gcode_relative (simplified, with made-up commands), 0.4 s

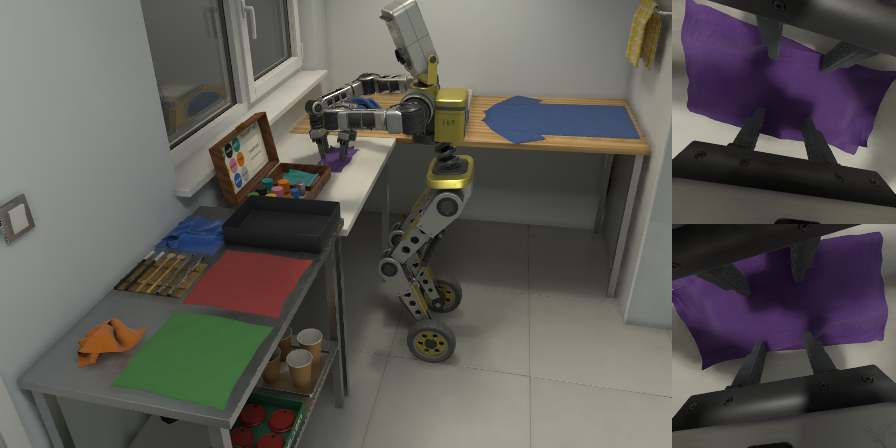R 478 -116 29, -17 0 -99, 1 100 0, 52. L 396 -113 29, 17 0 -99, 0 -100 0, 52. Base. Camera -233 2149 959, 25 -84 -48, -96 -26 -5

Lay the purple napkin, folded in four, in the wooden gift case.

T1 G91 G1 X0.0 Y0.5 Z-9.4
T2 G91 G1 X2.0 Y0.0 Z-9.8
